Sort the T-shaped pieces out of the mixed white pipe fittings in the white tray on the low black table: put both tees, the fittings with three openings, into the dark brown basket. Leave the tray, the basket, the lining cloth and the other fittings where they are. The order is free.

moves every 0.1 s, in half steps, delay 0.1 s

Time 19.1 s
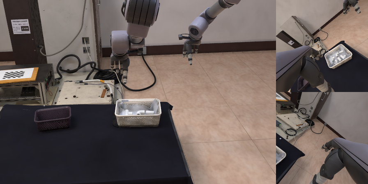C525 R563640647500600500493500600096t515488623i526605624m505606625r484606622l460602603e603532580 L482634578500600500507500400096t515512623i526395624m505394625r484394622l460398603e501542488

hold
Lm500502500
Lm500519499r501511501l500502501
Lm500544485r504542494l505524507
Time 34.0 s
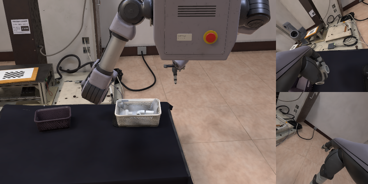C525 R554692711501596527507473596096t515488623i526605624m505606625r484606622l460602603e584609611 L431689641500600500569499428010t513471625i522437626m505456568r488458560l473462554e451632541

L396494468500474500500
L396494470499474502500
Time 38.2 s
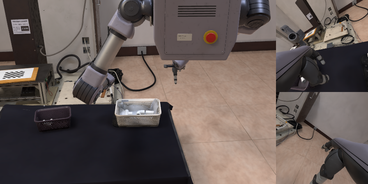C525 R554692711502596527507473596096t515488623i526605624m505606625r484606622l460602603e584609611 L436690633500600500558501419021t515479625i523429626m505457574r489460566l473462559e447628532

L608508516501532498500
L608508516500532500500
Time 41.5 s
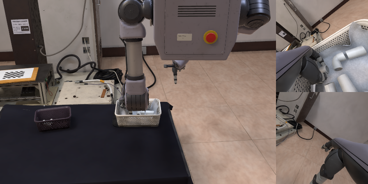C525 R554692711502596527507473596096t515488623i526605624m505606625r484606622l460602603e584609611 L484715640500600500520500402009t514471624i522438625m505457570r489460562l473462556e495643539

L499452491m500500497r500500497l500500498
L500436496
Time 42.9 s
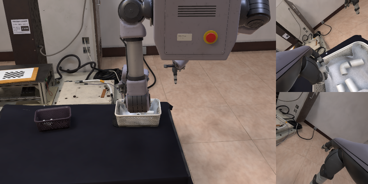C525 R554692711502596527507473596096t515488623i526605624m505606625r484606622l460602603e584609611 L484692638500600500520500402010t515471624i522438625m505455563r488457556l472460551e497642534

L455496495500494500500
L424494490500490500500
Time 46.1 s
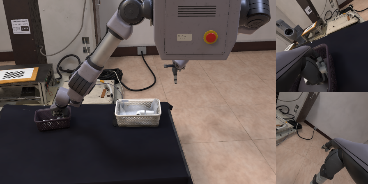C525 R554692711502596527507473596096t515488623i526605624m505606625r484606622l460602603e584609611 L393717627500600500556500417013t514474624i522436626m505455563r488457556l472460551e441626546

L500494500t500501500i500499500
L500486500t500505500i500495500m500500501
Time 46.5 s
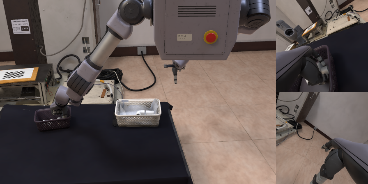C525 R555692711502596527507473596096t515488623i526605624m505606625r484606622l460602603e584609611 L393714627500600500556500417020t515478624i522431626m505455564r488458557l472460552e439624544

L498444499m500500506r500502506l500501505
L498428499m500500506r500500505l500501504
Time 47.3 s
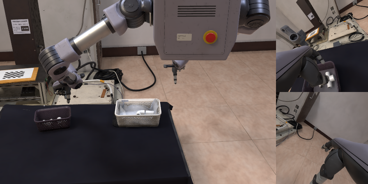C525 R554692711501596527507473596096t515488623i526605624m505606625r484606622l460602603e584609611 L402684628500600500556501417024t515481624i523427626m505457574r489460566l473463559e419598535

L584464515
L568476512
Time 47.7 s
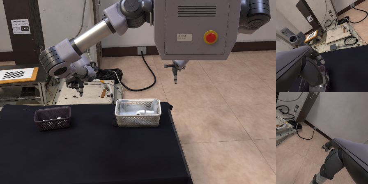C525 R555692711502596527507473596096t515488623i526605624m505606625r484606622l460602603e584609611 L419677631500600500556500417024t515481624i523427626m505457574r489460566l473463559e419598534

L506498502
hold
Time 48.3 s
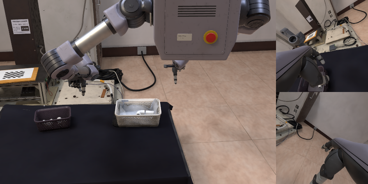C525 R554692711502596527507473596096t515488623i526605624m505606625r484606622l460602603e584609611 L420677631500600500556500417024t515481624i523427626m505457574r489460566l473463559e421601534

hold
hold
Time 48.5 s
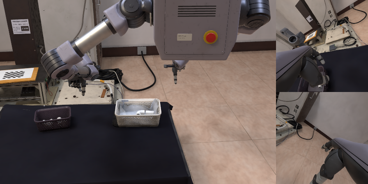C525 R554692711501596527507473596096t515488623i526605624m505606625r484606622l460602603e584609611 L420677631500600500556500417024t515481624i523427626m505457574r489460566l473463559e421601534

hold
hold
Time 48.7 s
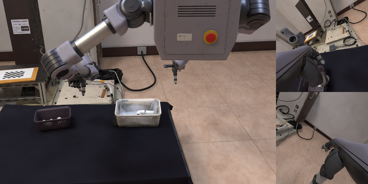C525 R554692711502596527507473596096t515488623i526605624m505606625r484606622l460602603e584609611 L420677631500600500556500417024t515481624i523427626m505457574r489460566l473463559e421601534

hold
hold
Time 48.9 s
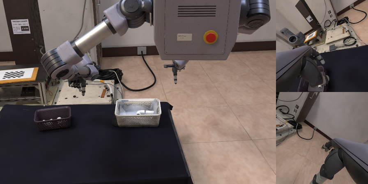C525 R554692711502596527507473596096t515488623i526605624m505606625r484606622l460602603e584609611 L420677631500600500556500417024t515481624i523427626m505457574r489460566l473463559e421601534

done
